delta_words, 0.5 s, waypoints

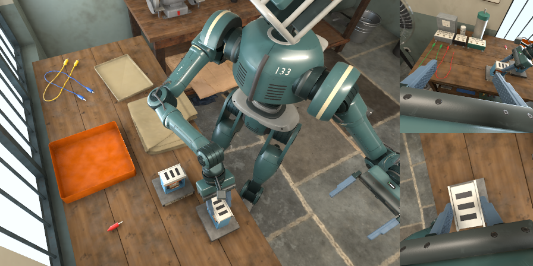R 102 847 309, 20 90 -39, -90 2 -43, 52. L 402 636 220, -76 48 -45, -48 5 87, 110. Base. Camera 964, 4 82 58, 100 -4 0

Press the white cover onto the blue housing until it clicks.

R down 6 tipaway 2 close 10 L left 1 down 1 near 2 tipaway 0 B500500500
